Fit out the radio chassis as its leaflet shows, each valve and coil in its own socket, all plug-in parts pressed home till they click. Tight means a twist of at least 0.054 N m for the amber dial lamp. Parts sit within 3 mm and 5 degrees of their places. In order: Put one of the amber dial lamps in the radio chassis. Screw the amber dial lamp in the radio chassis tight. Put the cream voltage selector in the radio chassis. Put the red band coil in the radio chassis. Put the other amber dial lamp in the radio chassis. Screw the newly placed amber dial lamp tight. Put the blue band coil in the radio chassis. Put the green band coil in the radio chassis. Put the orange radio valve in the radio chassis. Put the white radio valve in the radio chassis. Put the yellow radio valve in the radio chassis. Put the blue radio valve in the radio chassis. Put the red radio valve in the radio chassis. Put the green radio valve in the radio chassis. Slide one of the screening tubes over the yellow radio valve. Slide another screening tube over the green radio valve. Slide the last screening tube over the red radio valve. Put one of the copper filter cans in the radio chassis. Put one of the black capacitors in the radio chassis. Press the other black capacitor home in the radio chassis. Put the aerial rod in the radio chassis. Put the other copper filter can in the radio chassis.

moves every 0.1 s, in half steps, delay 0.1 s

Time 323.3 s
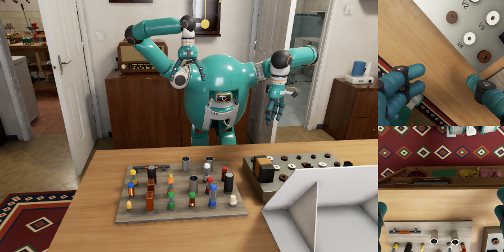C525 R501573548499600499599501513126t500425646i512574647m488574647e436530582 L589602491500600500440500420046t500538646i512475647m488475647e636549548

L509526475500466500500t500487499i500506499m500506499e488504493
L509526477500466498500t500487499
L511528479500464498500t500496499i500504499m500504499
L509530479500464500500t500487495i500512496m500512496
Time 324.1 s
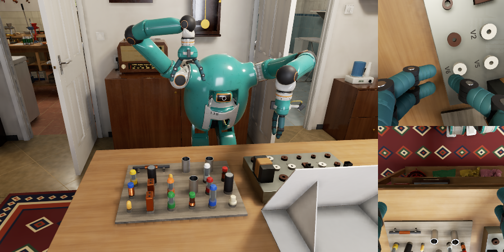C525 R501573548499600499599501513126t500425646i512574647m488574647e436530582 L593614483500600500486500401015t500518645i512485646m488485646e633554545

L500510500500492500500t500500501i500498501m500498501
Lt500501501i500498501m500498501
hold
hold
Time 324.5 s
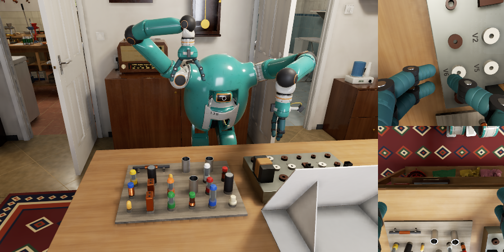C525 R501573548499600499599501513126t500425646i512574647m488574647e436530582 L593616482500600500491500400015t500517645i512485646m488485646e633555545

Li500499500m500499500 B501499499
B504496491
B510489477
B517482461
B523475448
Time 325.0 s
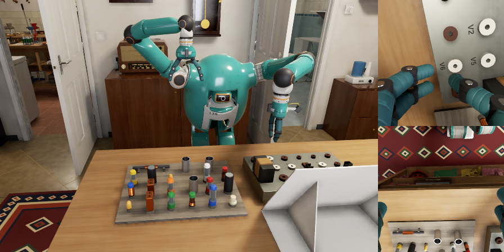C525 R497573548499600499599501510126t500425646i512574647m488574647e432530583 L587615479499600500488500401017t500518645i512484647m488484647e629555540

B528470439
B530466433
B531465430
B530466431
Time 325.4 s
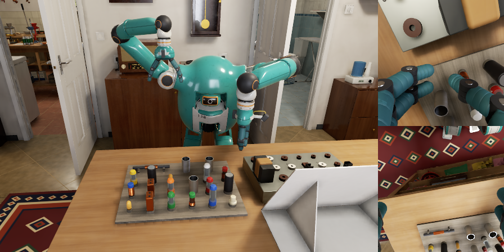C525 R471573544499600499600501492126t500425646i512574647m488574647e414530591 L547616461500600500470500405017t500518645i512484647m488484647e599555513

B528469435
B524473444
B520478454
B514484468
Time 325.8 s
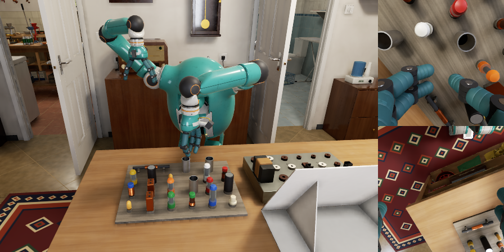C525 R443573547500600500596500473126t500425646i512574647m488574647e396530604 L500616450500600500452500413017t500518645i512484647m488484647e562555491

B508492483
hold
L506498501
hold
